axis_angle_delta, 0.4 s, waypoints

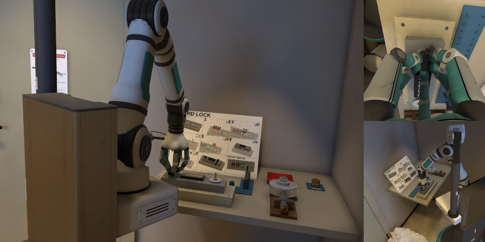R 437 205 99, 3 5 -100, 95 -32 1, 14, tips 0 -17 144, 21 -5 146, 9 9 147, -9 12 144, -11 -6 146. Base. Camera -437 -701 528, 70 69 -19, 71 -70 5

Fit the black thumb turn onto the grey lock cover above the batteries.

position: -0.1 0.0 -1.3; rotation: -0.62 0.78 -0.07 0.3; gripper: 0.0; thumb: 0.0 1.2 -0.7; index: -2.4 0.6 -1.4; middle: -1.7 -2.0 -1.8; ring: 1.1 -1.5 -1.2; little: 2.1 1.1 -1.6
base: 0.0 0.0 0.0
